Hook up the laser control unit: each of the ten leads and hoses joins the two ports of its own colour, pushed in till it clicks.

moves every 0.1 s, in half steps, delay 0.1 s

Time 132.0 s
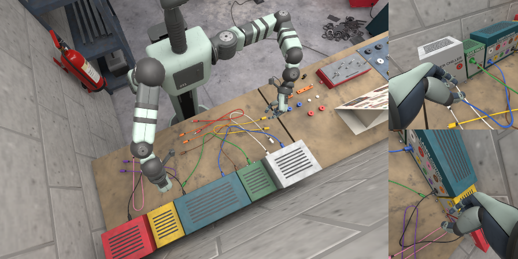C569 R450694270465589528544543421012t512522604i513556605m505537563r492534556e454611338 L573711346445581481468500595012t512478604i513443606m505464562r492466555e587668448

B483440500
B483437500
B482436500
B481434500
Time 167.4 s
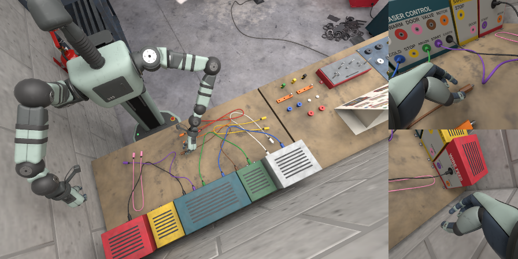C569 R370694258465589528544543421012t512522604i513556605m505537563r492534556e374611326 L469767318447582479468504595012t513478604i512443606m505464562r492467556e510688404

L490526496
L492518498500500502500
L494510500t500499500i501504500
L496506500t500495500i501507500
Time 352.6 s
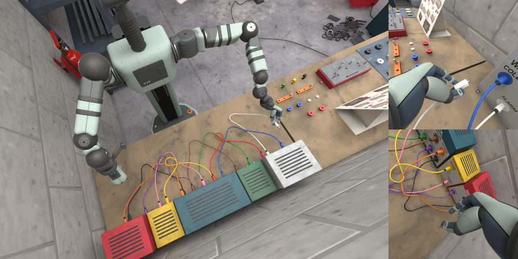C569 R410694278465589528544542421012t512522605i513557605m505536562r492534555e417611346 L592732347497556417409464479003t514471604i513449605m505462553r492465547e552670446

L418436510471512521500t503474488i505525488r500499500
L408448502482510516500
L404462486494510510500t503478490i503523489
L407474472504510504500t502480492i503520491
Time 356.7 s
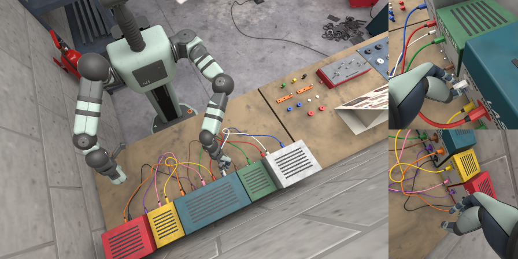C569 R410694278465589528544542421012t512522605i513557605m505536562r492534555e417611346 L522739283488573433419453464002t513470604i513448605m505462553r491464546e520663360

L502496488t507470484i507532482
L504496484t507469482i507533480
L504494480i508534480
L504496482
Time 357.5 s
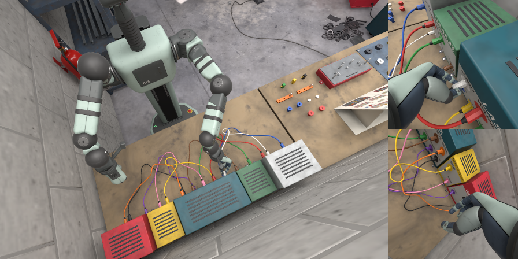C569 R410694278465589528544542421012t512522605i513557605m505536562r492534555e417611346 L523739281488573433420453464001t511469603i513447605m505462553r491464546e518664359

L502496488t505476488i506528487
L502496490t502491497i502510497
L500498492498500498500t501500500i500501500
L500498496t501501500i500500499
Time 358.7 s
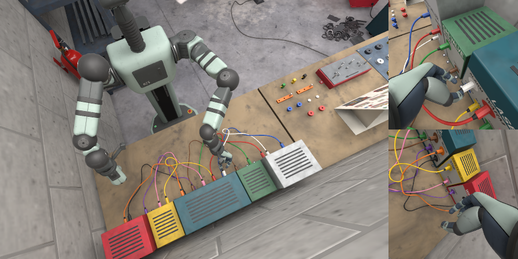C569 R410694277465589528544542421012t512522605i513557605m505536562r492534555e417611347 L523731290484574435415456471011t511476603i512442605m505463555r491465548e528656366

Rt500494500i500506500 L510452592500550486500t501508501i500496500m500501506r500501505
Rt500491500i500509500 L514456600500560484500t501510501i500492500m500500502r500501505
Rt500489500i500511500 L515462604500562482500t500512500i500490500m500500502
Rt500489500i500511500 L517464604498562482500t500512500i500489500m500499502r500501503
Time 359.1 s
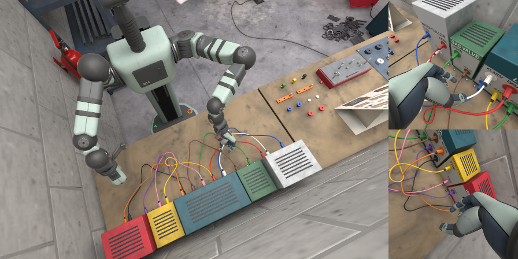C569 R410694278465589528544542421024t512514605i513565605m505536562r492534555e417611347 L525721312468577445406467508024t512486605i512435605m505464560r491466554e545650389

Rt500488500i500511500 L521468607496564482500t500512500i500489500
Rt501488500i500511500 L521472605494564482500t500512500i500488500m500499502
Rt501490500i500509500 L523474603492564484500t500509500
Rt500494500 L524476595488566486500
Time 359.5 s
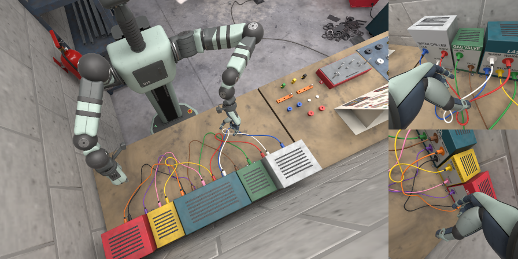C569 R410694278465589528544542421044t513500605i513578605m505536562r492534555e417611346 L529715334456580460417480552045t512500605i512421605m505463562r491467555e555657427

L520480583486568486500
L516484568484568486500
L513488548486560490500
L509492532488550492500
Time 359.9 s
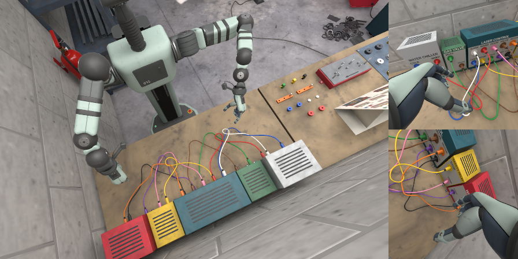C569 R410694278465589528544542421048t512498605i513581605m505536562r492534555e417611346 L533712350447581474450495586048t512502604i512420605m505463562r491467555e550671452

L506496518492538494500
L502498510494524496500
L498500506498512498500
L498498504500504500500
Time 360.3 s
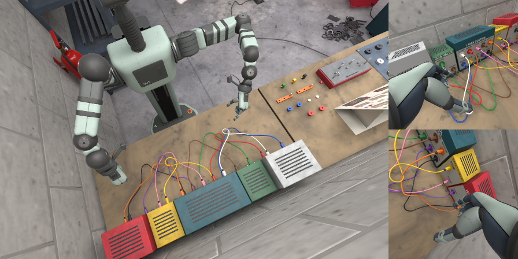C569 R410694278465589528544542421048t512498605i513581605m505536562r492534555e417611346 L534711352445581481468501595048t512502604i512420605m505463562r491467555e549672453

hold
hold
hold
L496500502
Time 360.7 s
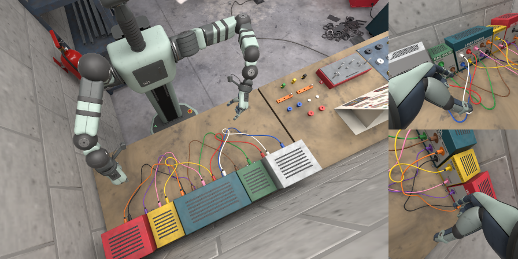C569 R410694278465589528544542421048t512498605i513581605m505536562r492534555e417611346 L534711352445581481468500595048t512502604i512420605m505463562r491467555e549672453

hold
hold
hold
hold
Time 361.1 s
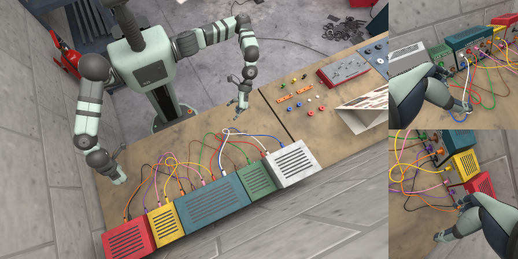C569 R410694278465589528544542421048t512498605i513581605m505536562r492534555e417611346 L534711353445581481468500595048t512502604i512420605m505463562r491467555e549672453

hold
hold
hold
hold
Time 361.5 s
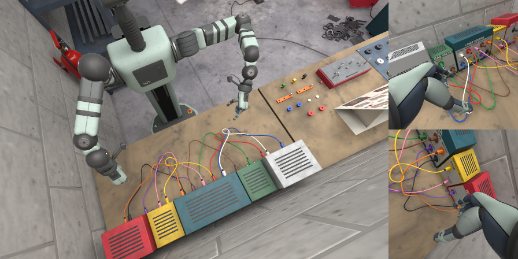C569 R410694278465589528544542421048t512498605i513581605m505536562r492534555e417611346 L534711353445581481468500595048t512502604i512420605m505463562r491467555e549672453

done
